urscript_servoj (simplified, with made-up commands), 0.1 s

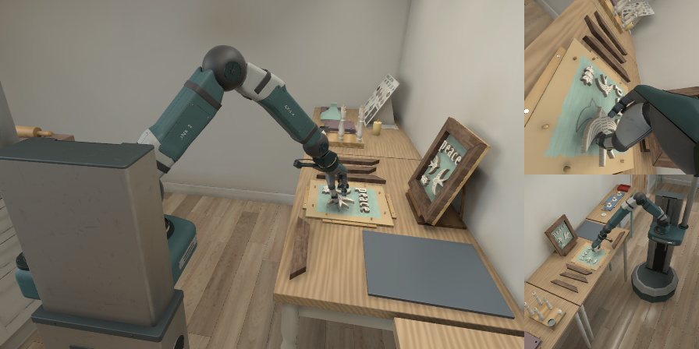R joints 51 35 101 5 -26, 448 -484 908, -15 -24 -96, 86 -51 -1, 24, tips 14 19 125, 16 71 125, 7 45 63. Torso joints 598. Base. Camera -534 -383 1432, 89 15 -42, 17 -99 1
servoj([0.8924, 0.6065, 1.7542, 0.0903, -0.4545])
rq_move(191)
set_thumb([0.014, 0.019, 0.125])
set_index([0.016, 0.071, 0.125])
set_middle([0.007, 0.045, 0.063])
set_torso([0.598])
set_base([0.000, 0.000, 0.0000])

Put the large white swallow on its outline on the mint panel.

servoj([0.8835, 0.6205, 1.7417, 0.0855, -0.4425])
rq_move(231)
set_thumb([0.015, 0.027, 0.123])
set_index([0.016, 0.064, 0.124])
set_base([0.000, 0.000, -0.0001])
